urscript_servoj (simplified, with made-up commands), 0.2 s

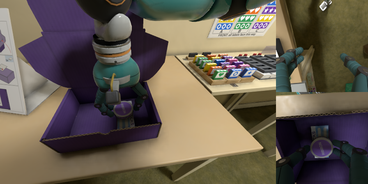R joints 57 51 -63 125 63 -94 26, 330 -144 818, 2 -2 -100, 56 83 0, 53, tips 0 -37 145, 12 32 147, -12 33 146. L joints 44 93 -41 114 92 -81 -8, 365 412 914, -3 1 -100, -74 67 2, 90, tips 0 54 146, 12 -53 146, -12 -54 146. Torso joints 478. Base. Head -42 42. Camera 170 -56 1038, 55 -50 -67, -67 -74 0
right: servoj([0.9990, 0.8825, -1.0938, 2.1893, 1.0950, -1.6361, 0.4551])
right: rq_move(148)
right: set_thumb([0.000, -0.037, 0.145])
right: set_index([0.012, 0.032, 0.147])
right: set_middle([-0.012, 0.033, 0.146])
left: servoj([0.7632, 1.6254, -0.7192, 1.9946, 1.5982, -1.4180, -0.1325])
left: rq_move(72)
left: set_thumb([0.000, 0.054, 0.146])
left: set_index([0.012, -0.053, 0.146])
left: set_middle([-0.012, -0.054, 0.146])
set_torso([0.478])
set_base([0.000, 0.000, 0.0000])
set_head([-0.7339, 0.7333])

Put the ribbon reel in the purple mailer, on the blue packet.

right: servoj([1.0299, 0.9326, -1.0267, 2.2464, 1.2011, -1.6696, 0.4641])
right: rq_move(130)
right: set_thumb([0.000, -0.043, 0.145])
right: set_index([0.012, 0.039, 0.147])
right: set_middle([-0.012, 0.040, 0.147])
left: servoj([0.7458, 1.6167, -0.7235, 1.8035, 1.6087, -1.4039, -0.1318])
left: set_thumb([0.000, 0.055, 0.146])
set_base([0.000, 0.000, -0.0002])
set_head([-0.7319, 0.7332])
